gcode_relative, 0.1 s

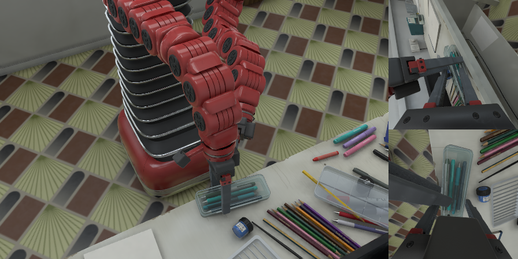R 782 -186 23, 20 -3 -98, 97 -16 21, 61. L 754 -152 42, 66 -57 -48, -37 31 -88, 29. Camera 1131 -426 757, -58 29 -76, 45 89 0

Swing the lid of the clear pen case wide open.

T1 G91 G1 X0.0 Y0.0 Z0.0 A0.0 B0.0 C0.0 S45.0
T2 G91 G1 X0.0 Y0.0 Z0.0 A0.0 B0.0 C0.0 S28.0
